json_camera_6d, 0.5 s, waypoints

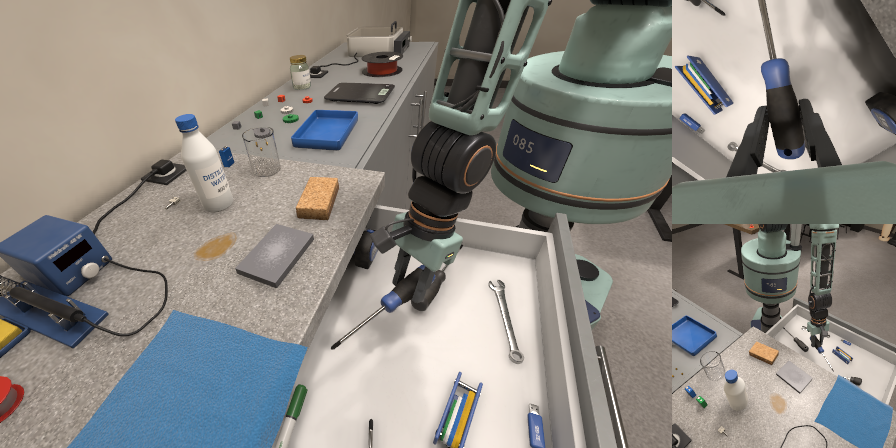R 113 111 518, -13 85 52, -59 -48 64, 32. Camera 536, -8 -76 -64
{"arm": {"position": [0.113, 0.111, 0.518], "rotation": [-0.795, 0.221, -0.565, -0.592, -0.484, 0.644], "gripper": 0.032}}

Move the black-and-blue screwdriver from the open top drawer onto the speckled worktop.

{"arm": {"position": [0.105, 0.039, 0.457], "rotation": [-0.795, 0.221, -0.564, -0.592, -0.484, 0.645], "gripper": 0.001}}
